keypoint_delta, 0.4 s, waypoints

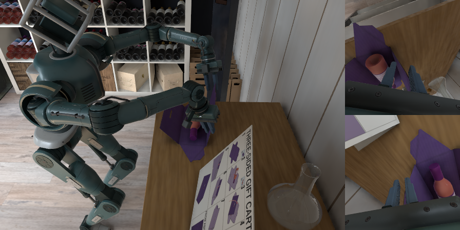R 134 711 763, 35 93 9, -86 28 43, 13. L 176 718 1058, 16 88 -46, 80 -39 -46, 30. Base. Camera 834, -1 64 77, 100 1 0

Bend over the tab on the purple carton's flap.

R507457505486507497480507480 L463498503502498501498488476 B500500500
